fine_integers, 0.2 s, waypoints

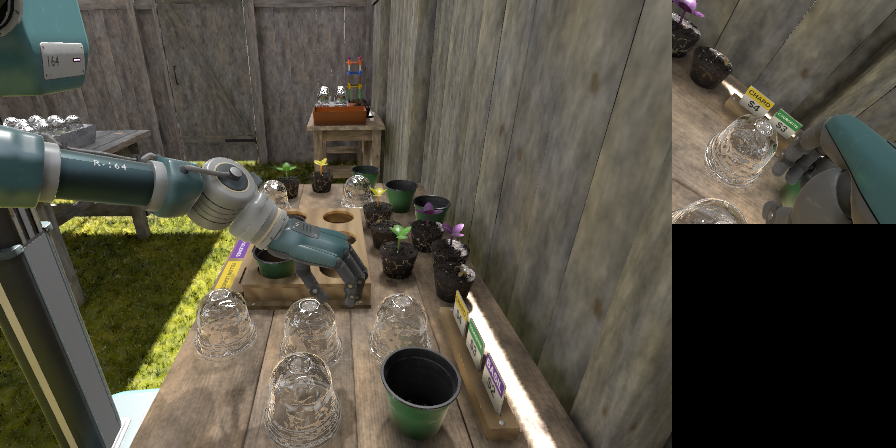R 565 -300 138, 22 0 -97, 97 -5 22, 24, tips 15 27 124, 21 66 126, 4 67 125, -13 67 122, -28 69 110. Base. Camera 526 -764 470, 8 90 -43, 100 -9 -1
56504,-29963,13832,21596,20478,2443,2390,1478,2723,12413,2117,6575,12582,389,6652,12491,-1253,6679,12176,-2761,6925,10952,0,0,0

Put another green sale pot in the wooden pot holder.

59380,-35056,13637,21287,20741,2576,2403,1460,2704,12414,2114,6581,12581,391,6659,12488,-1251,6685,12173,-2724,6842,10878,0,0,0
